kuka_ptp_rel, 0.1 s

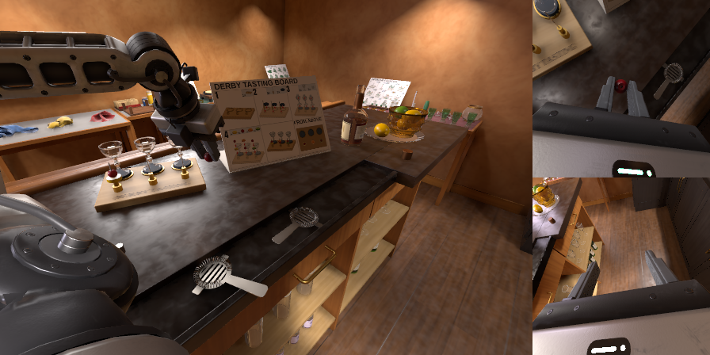R joints 113 64 -91 119 63 -64 -125, 530 -232 246, 84 12 -53, 14 -99 0, 76. L joints 49 124 -39 125 -84 67 44, 318 491 175, 43 24 -87, 49 -87 0, 22. Torso joints 484. Base. Head 48 30. Camera 101 67 382, 58 64 -50, 74 -67 0

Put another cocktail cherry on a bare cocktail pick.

L: PTP_REL {A1 -0.31, A2 0.85, A3 -1.46, A4 -1.49, A5 -0.77, A6 -0.31, A7 1.50}
L: GRIP(21.0)
